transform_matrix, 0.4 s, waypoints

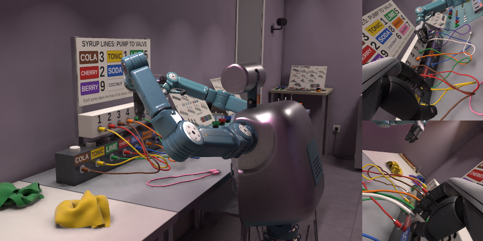R 624 -56 211, 7 42 -90, 1 91 42, 10, tips 15 33 124, 24 58 125, 6 58 125. L 424 369 288, 9 -17 -98, -58 79 -19, 25, tips 15 -27 124, 24 -67 126, 6 -67 125. Base. Camera -335 1568 520, 44 -88 -18, -89 -45 0
right matrix: -0.997 0.006 0.071 0.624 0.036 0.906 0.422 -0.056 -0.062 0.423 -0.904 0.211; gripper: 0.010; thumb: 0.015 0.033 0.124; index: 0.024 0.058 0.125; middle: 0.006 0.058 0.125
left matrix: -0.812 -0.578 0.088 0.424 -0.584 0.793 -0.173 0.369 0.030 -0.192 -0.981 0.288; gripper: 0.025; thumb: 0.015 -0.027 0.124; index: 0.024 -0.067 0.126; middle: 0.006 -0.067 0.125
base: 0.000 0.000 0.000

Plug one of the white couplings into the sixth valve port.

right matrix: -0.995 -0.023 0.097 0.634 0.021 0.905 0.425 -0.066 -0.098 0.425 -0.900 0.197; gripper: 0.000; thumb: 0.018 0.061 0.112; index: 0.021 0.044 0.119; middle: 0.005 0.045 0.119
left matrix: -0.811 -0.578 0.088 0.424 -0.584 0.793 -0.173 0.369 0.030 -0.192 -0.981 0.288; thumb: 0.015 -0.026 0.125; index: 0.023 -0.067 0.126; middle: 0.006 -0.066 0.125
